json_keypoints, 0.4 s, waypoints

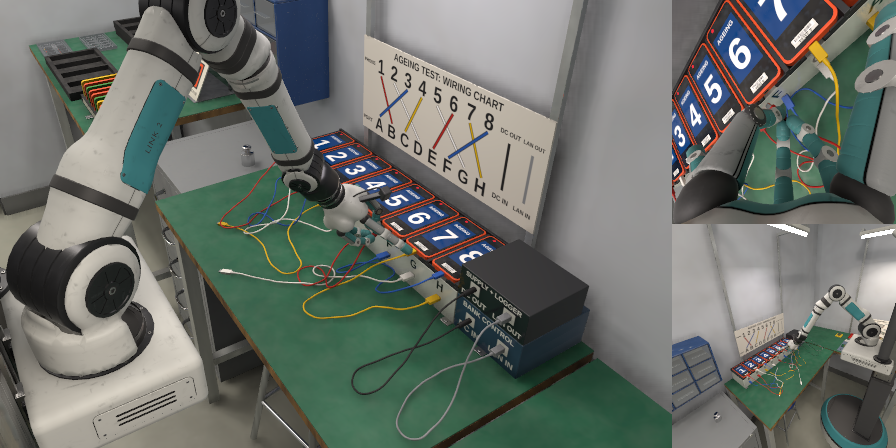R 640 214 119, 61 -1 -79, -78 14 -61, 5, tips 0 -10 147, 112 -37 129, 7 8 147, -7 8 147, -113 -37 129. Base. Camera 34 -646 861, 43 71 -57, 85 -52 -1
{"arm": {"points": [566.6, 215.1, 213.6, 650.0, 212.4, 126.4, 630.2, 216.0, 111.0], "thumb": [0.0, -10.2, 147.0], "index": [112.4, -36.6, 129.4], "middle": [7.0, 8.2, 147.0], "ring": [-7.1, 8.5, 147.0], "little": [-113.3, -36.9, 128.7]}, "base": [0.0, 0.0, 0.000]}

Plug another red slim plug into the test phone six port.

{"arm": {"points": [577.5, 213.9, 217.3, 654.8, 210.8, 124.8, 635.8, 217.1, 111.8], "thumb": [0.0, -10.1, 146.9], "index": [112.7, -36.7, 129.2], "middle": [5.7, 8.3, 146.7], "ring": [-5.6, 7.5, 145.8], "little": [-113.1, -36.9, 128.7]}, "base": [0.1, 0.0, 0.000]}
